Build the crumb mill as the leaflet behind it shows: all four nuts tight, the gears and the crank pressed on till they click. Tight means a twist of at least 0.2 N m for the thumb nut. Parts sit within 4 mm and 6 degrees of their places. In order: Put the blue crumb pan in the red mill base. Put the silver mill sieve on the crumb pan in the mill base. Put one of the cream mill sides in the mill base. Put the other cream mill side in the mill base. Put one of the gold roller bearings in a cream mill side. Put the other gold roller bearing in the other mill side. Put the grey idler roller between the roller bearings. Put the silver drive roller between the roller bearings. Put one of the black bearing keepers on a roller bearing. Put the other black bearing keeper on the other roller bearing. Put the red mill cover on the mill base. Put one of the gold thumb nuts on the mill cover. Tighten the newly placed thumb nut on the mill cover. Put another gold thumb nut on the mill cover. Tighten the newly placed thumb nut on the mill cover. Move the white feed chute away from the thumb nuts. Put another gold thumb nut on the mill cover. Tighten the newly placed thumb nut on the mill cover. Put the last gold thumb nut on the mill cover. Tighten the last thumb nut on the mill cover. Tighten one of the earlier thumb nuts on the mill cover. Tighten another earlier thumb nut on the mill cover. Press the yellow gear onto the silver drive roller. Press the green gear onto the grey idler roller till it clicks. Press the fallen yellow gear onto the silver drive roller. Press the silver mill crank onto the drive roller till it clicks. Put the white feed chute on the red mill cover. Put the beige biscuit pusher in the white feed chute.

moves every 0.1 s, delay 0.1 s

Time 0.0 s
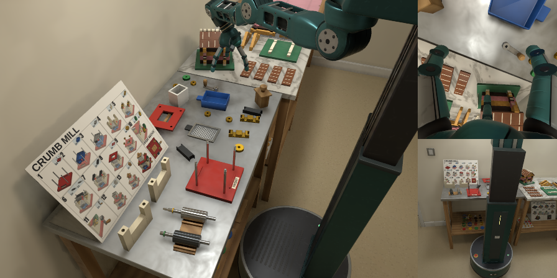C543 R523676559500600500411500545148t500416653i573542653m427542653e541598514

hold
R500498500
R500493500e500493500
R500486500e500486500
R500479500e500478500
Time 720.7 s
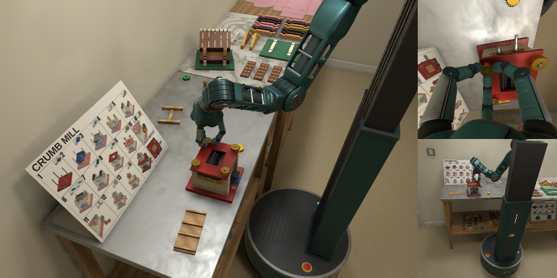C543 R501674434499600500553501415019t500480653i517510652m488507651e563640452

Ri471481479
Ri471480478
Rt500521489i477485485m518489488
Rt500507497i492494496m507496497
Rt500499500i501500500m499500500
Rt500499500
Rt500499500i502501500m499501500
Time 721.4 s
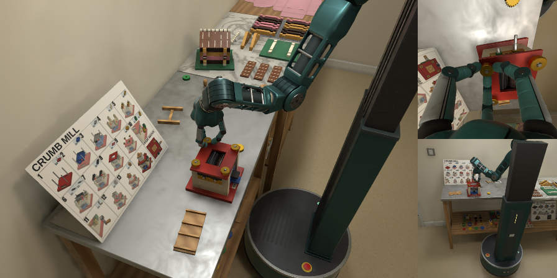C543 R501674435500600500552501415024t500477653i518510653m485509652e563640452

R501500502t500499499i502501500m499500499
Rt500496499i504502500m495503499
Rm494503500
Rt500499500m494504501
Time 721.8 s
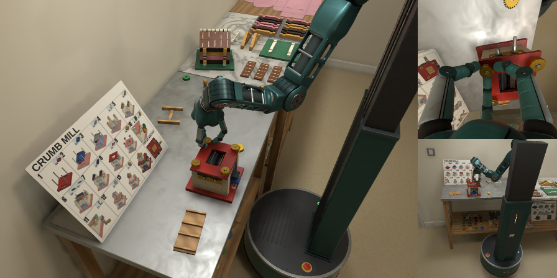C543 R502674435500600501552500415032t500474653i521512653m481511651e563640452

Rm497502501
hold
R500500500500498500500
R500500500500494500500
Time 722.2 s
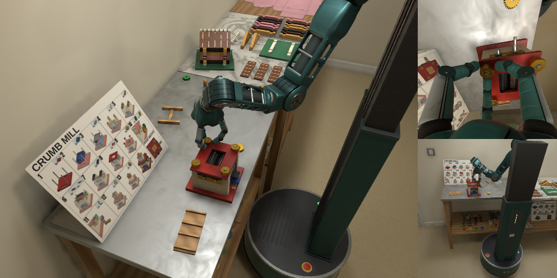C543 R501674435500600501553500415034t500475653i522513653m478513652e563640452

R501500501500481500500
R501500501499468500500
R500500501499461500500
R500500500500458500500
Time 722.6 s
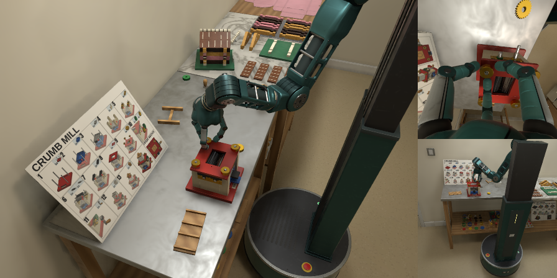C543 R502674435500600500583500444034t500475653i522513653m478513652e568643456

R500500500500457500500
R500500500500460500500
R500500501500476501500
R500500501500492501500
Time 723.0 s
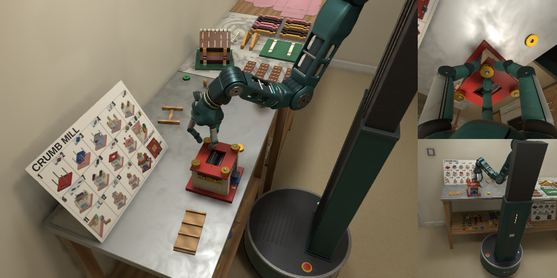C543 R502674435500600501600500494034t500475653i522513653m478513652e572645461

R500500500
Rt500503500i497498500m502499500
Rt500506500i495497500m504498500
hold
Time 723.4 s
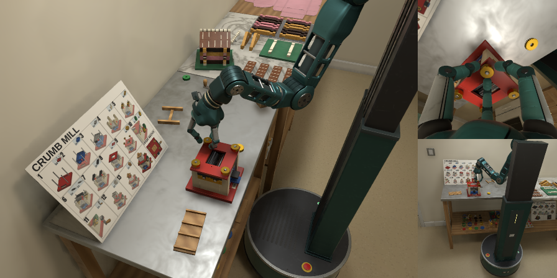C543 R501674435500600501600500495030t500477653i520511653m479512652e572645461

Rt500506500i495497500m504498500
Rt500500499i499500499m504498500
Rt500500499i500500499m504498500
Rm504498500
Rt500511496i488493495m509495495
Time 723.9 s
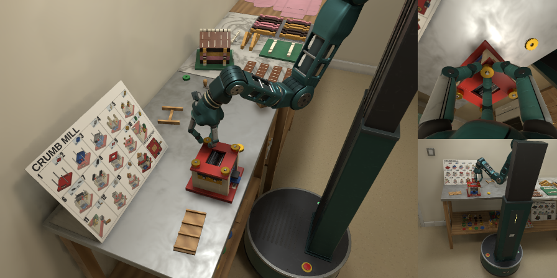C543 R501674435500600500600500495023t500479653i517510652m484509653e572645461

Rt500517493i480488490m516491490
Rt500520491i477486487m520489487
R500499500499501500500t500520491i477486486m521488487
R500499500500509500500t500522489i475485483m523486484
R501499500500519500500t500524487i472483481m526485482
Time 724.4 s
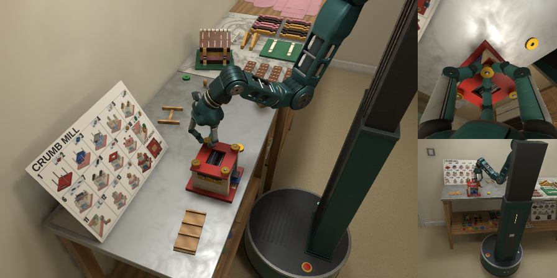C543 R501674435500600500599500489020t500481652i516509652m485509652e572645460

R501499500500525500500t500522488i474484482m525486483
R501499500500527500500t500523487i473484481m526485482
R501499500500528500500t500524486i472483480m527484480
R501499500500529500500i472483480
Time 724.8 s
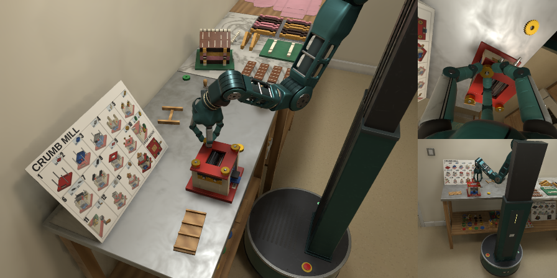C543 R501674435500600500588500453020t500481652i516509652m485509652e569644457

R501499500500530500500i472483480
R500499501500529499500
R500499501500526499500t500526486i473483481m526485482
R500499501500522500500
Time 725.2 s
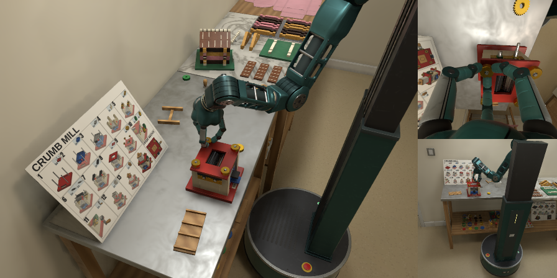C543 R501674435500600500562500422020t500481652i515509652m485509651e565641453

R501499500500513500500
Ri472483480m527484480
hold
Ri472483480
R501500500500502500500i472483480
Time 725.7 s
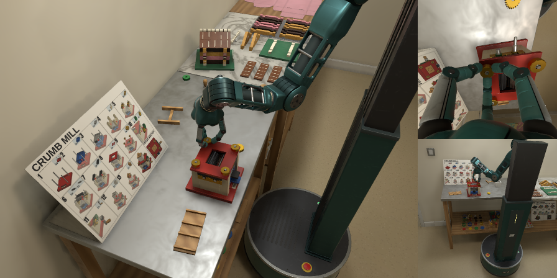C543 R501674435500600500554500416020t500481652i515509652m485509651e564640452

Ri473483480m527484480
Ri473482480
Rt500519490i479486486m521487486
Rt500507497i492495496m508495496
Rt500499500i501500500m499500500
Rt500499500
